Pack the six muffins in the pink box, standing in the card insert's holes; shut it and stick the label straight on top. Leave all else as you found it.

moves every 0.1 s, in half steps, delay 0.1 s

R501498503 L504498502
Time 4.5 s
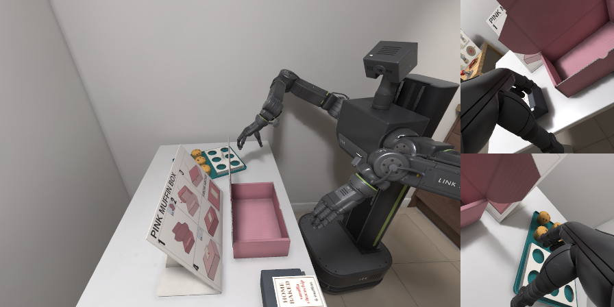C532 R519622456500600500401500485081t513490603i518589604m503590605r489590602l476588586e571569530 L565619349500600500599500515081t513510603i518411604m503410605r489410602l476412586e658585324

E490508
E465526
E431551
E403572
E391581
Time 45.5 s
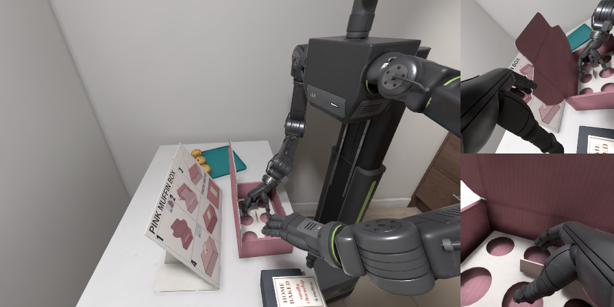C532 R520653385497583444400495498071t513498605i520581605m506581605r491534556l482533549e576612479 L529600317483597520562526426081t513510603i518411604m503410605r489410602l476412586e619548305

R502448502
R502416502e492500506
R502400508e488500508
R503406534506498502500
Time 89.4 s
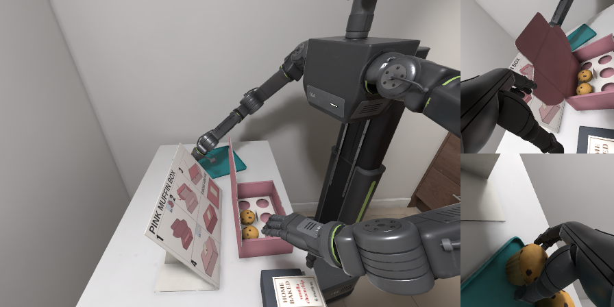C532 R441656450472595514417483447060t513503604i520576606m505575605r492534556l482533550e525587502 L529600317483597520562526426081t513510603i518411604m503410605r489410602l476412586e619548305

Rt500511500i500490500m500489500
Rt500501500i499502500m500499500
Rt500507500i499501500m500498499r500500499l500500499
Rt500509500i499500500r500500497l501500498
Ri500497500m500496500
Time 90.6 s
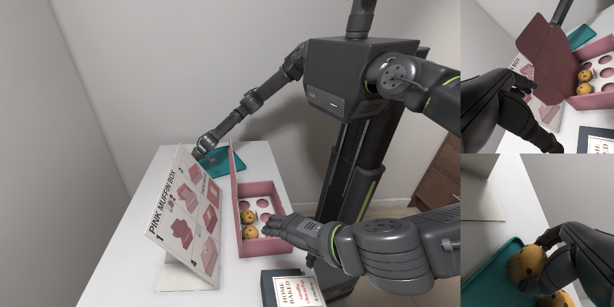C532 R441656450472595514417483447049t513509605i520571606m505571605r492534550l482533545e525587502 L529600317483597520562526426081t513510603i518411604m503410605r489410602l476412586e619548305

hold
R502494502
R502470502i499497500r500501499l500501500
R502440502e489474532
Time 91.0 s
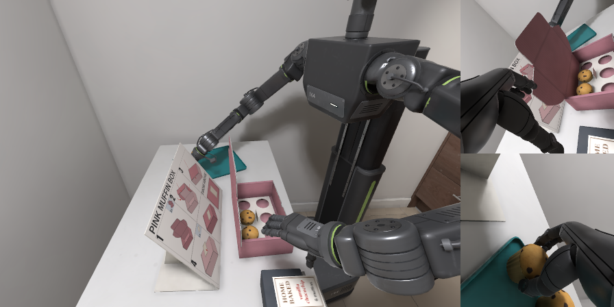C532 R441655450472595513417483447048t513510604i520571606m505570605r492535549l482534544e524586502 L529600317483597520562526426081t513510603i518411604m503410605r489410602l476412586e619548305

R506406502
R514388504
R538396509
R568420514
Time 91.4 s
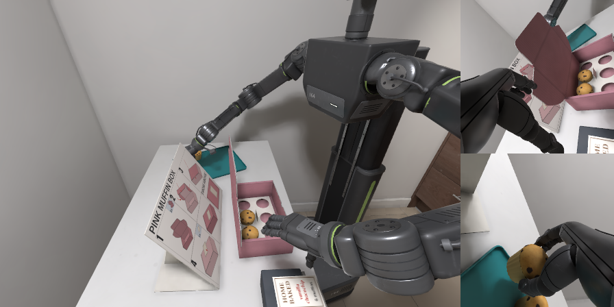C532 R443639450472595514417483447047t513510604i519570606m505570605r492535548l482535544e523581511 L529600317483597520562526426081t513510603i518411604m503410605r489410602l476412586e619548305

R601454519t500507500i500497500m500494500
R625478522
R637492519500498498500e554492572
R644496511500496498500
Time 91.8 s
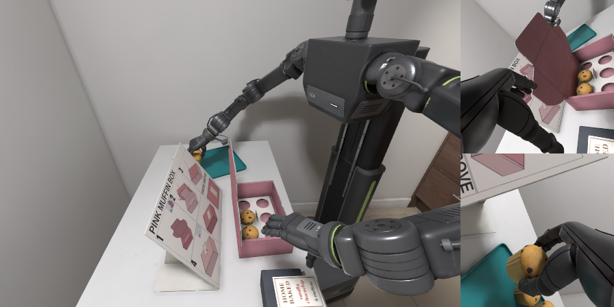C532 R461633453472595513417483447047t513510605i520569606m505569606r492535548l482535544e531579524 L529600317483597520562526426081t513510603i518411604m503410605r489410602l476412586e619548305

R644494499500494498500
R647494487500492498500
R647490479500490500500
R647490475500488500500
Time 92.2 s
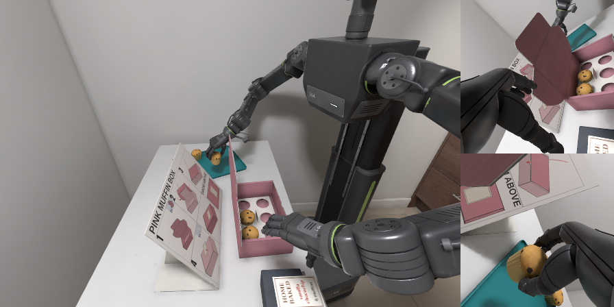C532 R484632452471595512419483444046t513511605i520569606m505569606r492535548l482535544e539579531 L529600317483597520562526426081t513510603i518411604m503410605r489410602l476412586e619548305

R645490473500488500500e536514513
R639490469500488498500
R625490458500486498500
R610492446500486498500t499507499m500496499
